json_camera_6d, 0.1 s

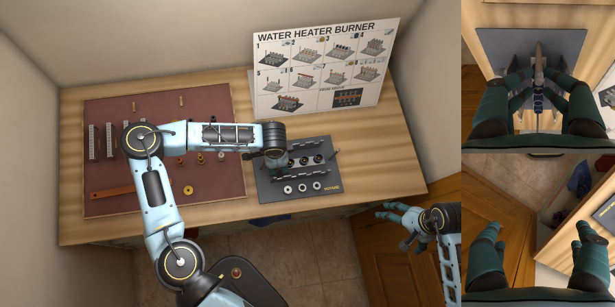R 462 200 925, 0 30 95, -68 -69 22, 112, tips 19 -66 131, 19 66 131, -19 66 131, -19 -66 131. L 140 25 1039, 17 28 95, -14 -94 30, 14, tips 19 15 131, 19 -15 131, -19 -15 131, -19 15 131. Base. Camera 1077, 0 -30 -95
{"right": {"position": [0.462, 0.200, 0.925], "rotation": [-0.729, 0.652, -0.209, -0.685, -0.695, 0.220], "gripper": 0.112, "thumb": [0.019, -0.066, 0.131], "index": [0.019, 0.066, 0.131], "middle": [-0.019, 0.066, 0.131], "ring": [-0.019, -0.066, 0.131]}, "left": {"position": [0.140, 0.025, 1.039], "rotation": [-0.975, 0.185, 0.124, -0.141, -0.943, 0.301], "gripper": 0.014, "thumb": [0.019, 0.015, 0.131], "index": [0.019, -0.015, 0.131], "middle": [-0.019, -0.015, 0.131], "ring": [-0.019, 0.015, 0.131]}, "base": [0.000, 0.000, 0.000]}

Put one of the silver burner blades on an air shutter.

{"right": {"position": [0.462, 0.200, 0.925], "rotation": [-0.729, 0.652, -0.208, -0.685, -0.695, 0.220], "gripper": 0.112, "thumb": [0.019, -0.066, 0.131], "index": [0.019, 0.066, 0.131], "middle": [-0.019, 0.066, 0.131], "ring": [-0.019, -0.066, 0.131]}, "left": {"position": [0.128, 0.006, 0.992], "rotation": [-0.968, 0.229, 0.106, -0.189, -0.935, 0.299], "gripper": 0.026, "thumb": [0.019, 0.021, 0.131], "index": [0.019, -0.021, 0.131], "middle": [-0.019, -0.021, 0.131], "ring": [-0.019, 0.021, 0.131]}, "base": [0.000, 0.000, 0.000]}
